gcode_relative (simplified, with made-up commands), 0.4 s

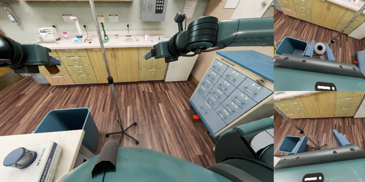R 498 -208 352, 83 13 -54, 15 -99 -1, 88. L 497 213 365, 82 -4 -57, -6 -100 -1, 31. Base. Camera 110 -20 517, 71 -18 -68, -24 -97 0

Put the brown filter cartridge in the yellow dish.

T2 G91 G1 X-25.3 Y105.8 Z11.4 A0.0 B0.2 C13.5 S25.5
